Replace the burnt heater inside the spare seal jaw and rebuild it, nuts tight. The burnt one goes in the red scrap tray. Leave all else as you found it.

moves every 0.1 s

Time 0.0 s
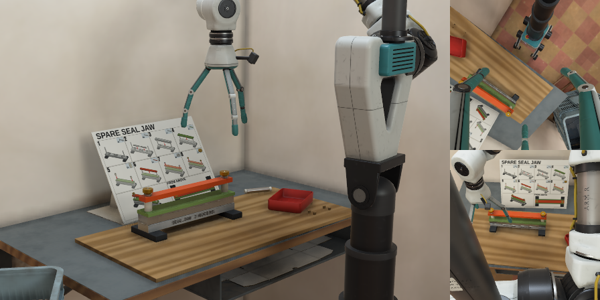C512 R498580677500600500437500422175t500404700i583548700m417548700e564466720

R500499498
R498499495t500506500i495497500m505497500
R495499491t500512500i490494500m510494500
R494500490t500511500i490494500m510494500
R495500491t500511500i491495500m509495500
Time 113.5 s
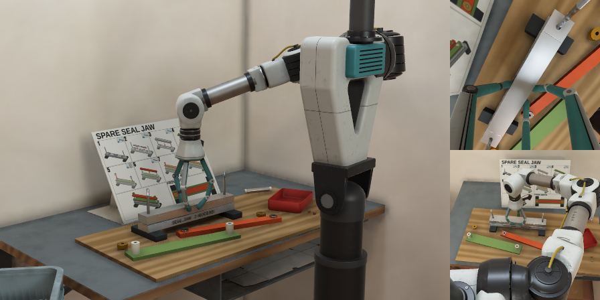C512 R475651731500600500568500426041t500462699i517513697m482513697e556548750

R500476499t500521495i501484497m499486498
R500472498e503486503
R500468498i503484498m497486498e503485503
R499468498e503484503
R499468498e505486503
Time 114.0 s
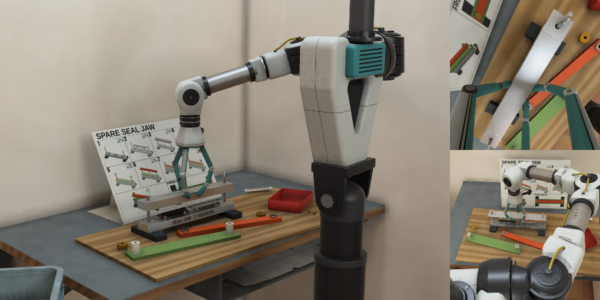C512 R475641731500600500568500426042t500461699i517512697m482513697e557543752

R500469499e505485503
R500469499e503487502
R500469499e503486502
R500470499e504488502
R500470499e505486502
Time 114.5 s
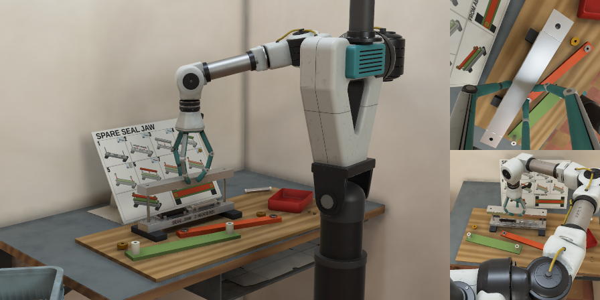C512 R475630731500600500568500426042t500461699i517512697m482513697e559537752

R500469499
R500467498
R500465496
R502469490
R503478482
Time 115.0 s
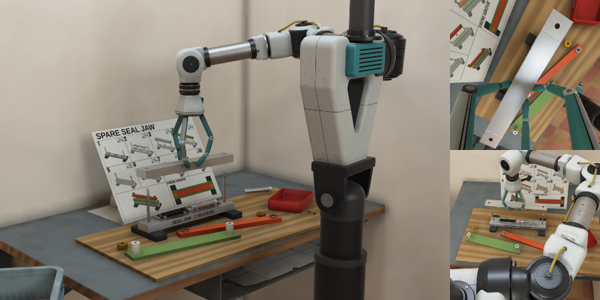C512 R475619731500600500568500426042t500461699i517512697m482512696e560532753

R505493470
R506508458
R507519448t500523495i502486498m496487499
R509526440
R510528436
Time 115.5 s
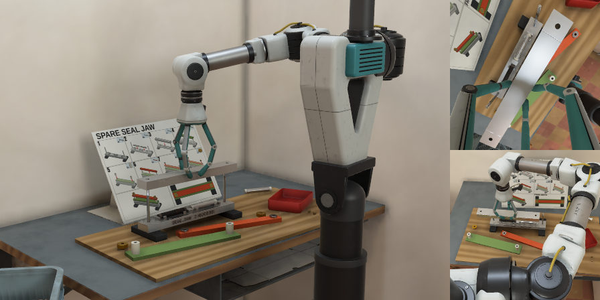C512 R477624713500600500568500426042t500461699i517512697m482512697e556533751

R510529433e477515489
R510529433e473514486
R510529433e471514484
R510529433
R511529433
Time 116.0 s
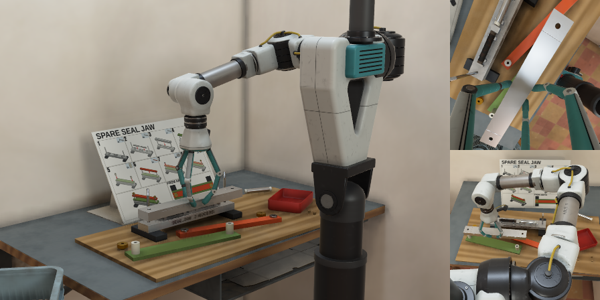C512 R481636687500600500568500426042t500461699i517512697m482512697e544539745

R511531434
R510533437
R508535445
R506538459
R504535474
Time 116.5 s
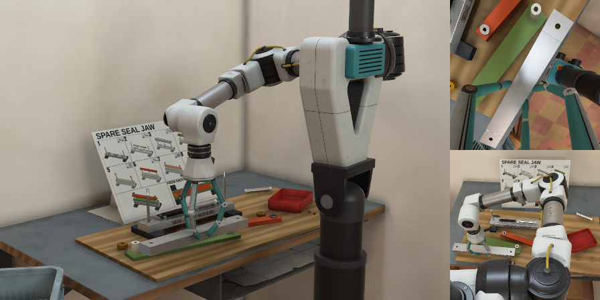C512 R484649666500600500568500426042t500461699i517512697m482512697e532549735

R503529486
R502518494
R501509497
R501502498
hold
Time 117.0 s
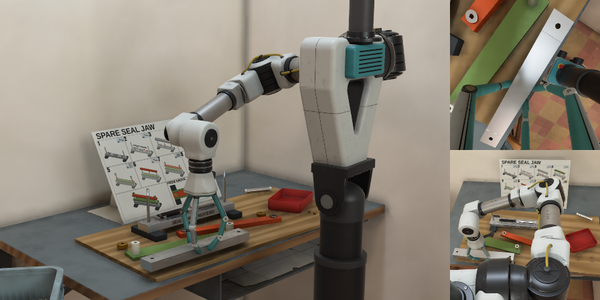C512 R485658663500600500568500426042t500461699i517512697m482512697e530554732

hold
R500502499
R500506499
R500509499
R500509498t500518496i501490499m498491499
Rt500506499i501496500m499497500
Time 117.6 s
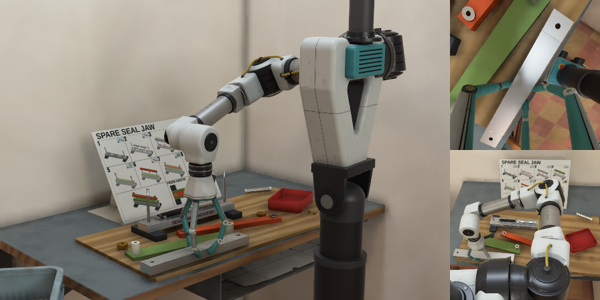C512 R485661663500600500568500426042t500461699i517512697m482512697e530556732

R501501498t500499500i501500500m499500500
Rt500499500i501500500m499500500
Rt500499500i502501500m498501500
Rt500499500i503501500m497501500
Rt500495500i508504500m492504500
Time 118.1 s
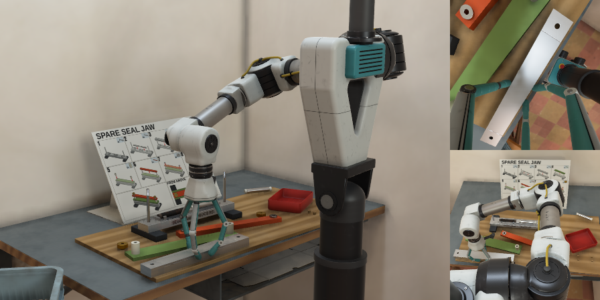C512 R485661663500600500568500426048t500458699i519514697m480514697e530556732

Rt500490500i518508501m483508501
Rt500493500i516508502m485507502
Rt500498501i511505502m490505502
R500496499t500503500
R500491499t500504500
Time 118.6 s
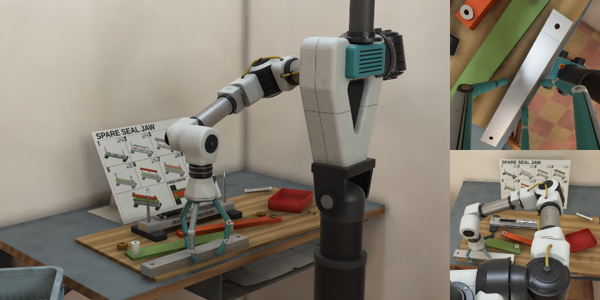C512 R485661663500600500568500426079t500450700i538522699m462522699e530556732

R500482499t500504500i495497500m505497500e500488503
R500471498t500509500i490494500m510494500e500481505
R499465502t500512500i490494500m510494500
R496464509t500512500i490494500m510494500
R492470522t500512500i495497500m504497500
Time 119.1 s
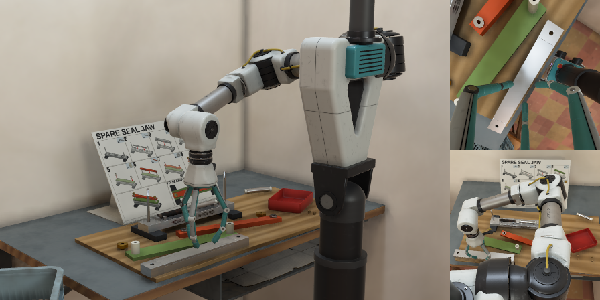C512 R484651664500600500568500426052t500465700i527516700m473516700e531550734

R486478536t500505500i495497500m504497500
R481485549t500505500
R478489558t500504499i493496498m507496498
R477490563t500502500i500499500m501500500
R476490564i502501500
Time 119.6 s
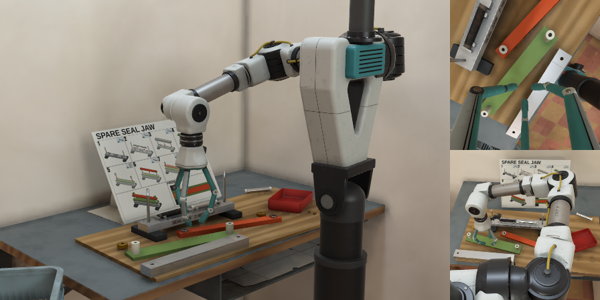C512 R477645682500600500568500426035t500475699i520511699m480512699e539545741

R476490565
R475490565e516493511
R476490564
R477490561
R480494554
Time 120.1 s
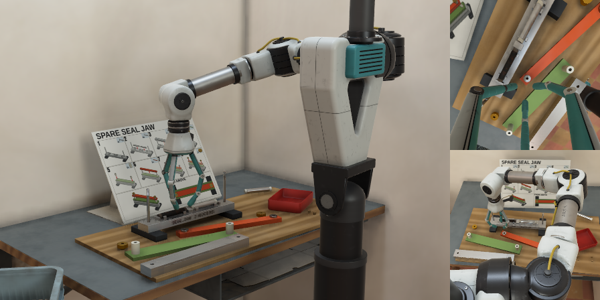C512 R468641708500600500568500426039t500474699i523513699m478513699e545543745

R483499545
R488505532
R492510518
R496511508
hold
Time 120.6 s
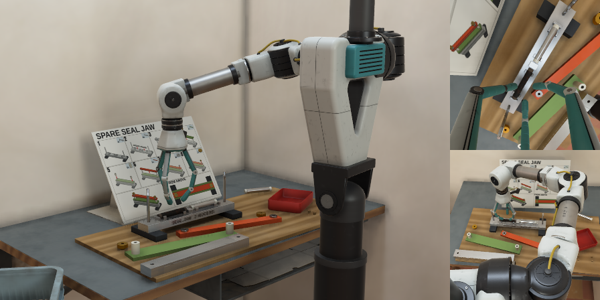C512 R463643722500600500568500426039t500474699i523513699m478513699e545545745

hold
hold
hold
R500504498
R500510498
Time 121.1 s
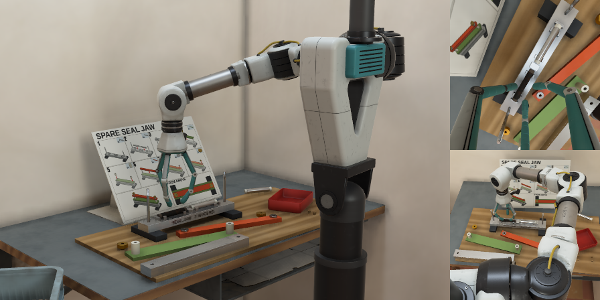C512 R463645722500600500568500426039t500474699i523513699m478513699e545545745

R500517498
R500520499
R500520499
R500517499
hold
